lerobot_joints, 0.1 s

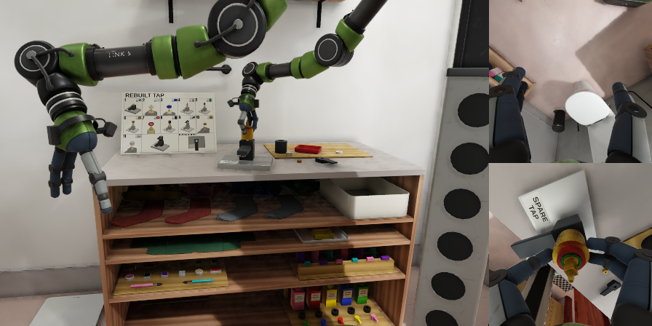R joints 4 32 51 38 -97 72, 632 -196 126, 0 0 -100, 24 -97 0, 42, tips 0 -31 129, 12 29 130, -12 29 130. L joints 41 32 52 -27 -114 -45, 443 593 129, 0 0 -100, -100 0 0, 126, tips 0 75 145, 12 -74 147, -12 -74 147. Torso joints 782. Base. Camera -142 906 344, 56 -79 -24, -81 -58 1
{"right_j1.pos": 4.4, "right_j2.pos": 32.2, "right_j3.pos": 51.3, "right_j4.pos": 37.6, "right_j5.pos": -96.7, "right_j6.pos": 71.6, "right_grip.pos": 34, "right_thumb_x.pos": 0.0, "right_thumb_y.pos": -30.6, "right_thumb_z.pos": 129.2, "right_index_x.pos": 11.5, "right_index_y.pos": 28.9, "right_index_z.pos": 130.3, "right_middle_x.pos": -11.5, "right_middle_y.pos": 29.0, "right_middle_z.pos": 130.3, "left_j1.pos": 40.8, "left_j2.pos": 32.2, "left_j3.pos": 51.9, "left_j4.pos": -27.3, "left_j5.pos": -113.9, "left_j6.pos": -45.3, "left_grip.pos": 100, "left_thumb_x.pos": 0.0, "left_thumb_y.pos": 75.2, "left_thumb_z.pos": 145.4, "left_index_x.pos": 11.5, "left_index_y.pos": -74.1, "left_index_z.pos": 146.5, "left_middle_x.pos": -11.5, "left_middle_y.pos": -74.1, "left_middle_z.pos": 146.5, "t1.pos": 781.9, "forward.pos": 0.0, "left.pos": 0.0, "turn_left.pos": 0.0}

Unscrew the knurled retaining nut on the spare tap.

{"right_j1.pos": 4.8, "right_j2.pos": 24.4, "right_j3.pos": 63.8, "right_j4.pos": 39.8, "right_j5.pos": -81.2, "right_j6.pos": 97.8, "right_grip.pos": 37, "right_thumb_x.pos": 0.0, "right_thumb_y.pos": -32.6, "right_thumb_z.pos": 130.2, "right_index_x.pos": 11.5, "right_index_y.pos": 31.9, "right_index_z.pos": 130.3, "right_middle_x.pos": -11.5, "right_middle_y.pos": 30.3, "right_middle_z.pos": 130.2, "left_j1.pos": 40.8, "left_j2.pos": 32.3, "left_j3.pos": 51.6, "left_j4.pos": -27.2, "left_j5.pos": -113.8, "left_j6.pos": -45.3, "left_grip.pos": 100, "left_thumb_x.pos": 0.0, "left_thumb_y.pos": 75.2, "left_thumb_z.pos": 145.4, "left_index_x.pos": 11.5, "left_index_y.pos": -74.1, "left_index_z.pos": 146.5, "left_middle_x.pos": -11.5, "left_middle_y.pos": -74.1, "left_middle_z.pos": 146.5, "t1.pos": 782.0, "forward.pos": -0.2, "left.pos": 0.1, "turn_left.pos": 0.0}
